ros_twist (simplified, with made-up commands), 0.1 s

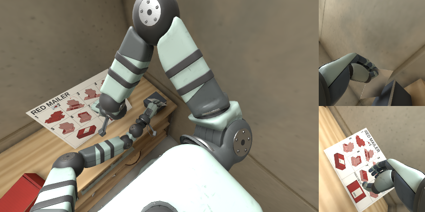R 467 10 1020, 22 8 -97, 91 35 23, 32, tips 13 20 104, 18 65 106, 3 64 105, -11 64 102. L 377 -266 926, 25 -78 -57, -18 54 -82, 0, tips 13 -36 103, 18 -45 105, 4 -46 104, -10 -44 102. Base. Head -39 59. Camera 107 -43 1516, 39 -32 -86, -63 -78 0

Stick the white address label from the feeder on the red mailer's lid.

right_twist: {linear: {x: 0.000, y: 0.000, z: 0.000}, angular: {x: 0.00, y: 0.00, z: 0.00}}
right_gripper: {position: 0.032}
right_thumb: {thumb_x: 0.000, thumb_y: 0.000, thumb_z: 0.000}
right_index: {index_x: 0.000, index_y: 0.000, index_z: 0.000}
right_middle: {middle_x: 0.000, middle_y: 0.000, middle_z: 0.000}
right_ring: {ring_x: 0.000, ring_y: 0.000, ring_z: 0.000}
left_twist: {linear: {x: 0.001, y: 0.001, z: 0.003}, angular: {x: 0.00, y: 0.00, z: 0.00}}
left_gripper: {position: 0.000}
left_thumb: {thumb_x: -0.009, thumb_y: 0.012, thumb_z: 0.011}
left_index: {index_x: 0.006, index_y: -0.008, index_z: 0.011}
left_middle: {middle_x: 0.000, middle_y: 0.000, middle_z: 0.000}
left_ring: {ring_x: 0.000, ring_y: 0.000, ring_z: 0.000}
cmd_vel: {linear: {x: 0.000, y: 0.000}, angular: {z: 0.00}}
head: {pan: 0.00, tilt: 0.00}
